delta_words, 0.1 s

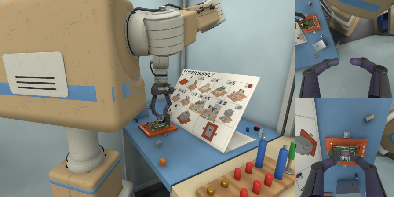R 54 263 680, 0 100 1, -89 0 -45, 19, tips 0 -17 146, 0 18 147. L -281 -29 776, 0 100 0, -98 0 -21, 25, tips 0 21 130, 0 -20 130. Base. Camera 350, -1 27 96, 100 3 0

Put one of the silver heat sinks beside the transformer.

R right 1 down 10 near 1 tipaway 0 close 15t500509497i500486495 L right 0 close 1t500501500i500500500 B500500500
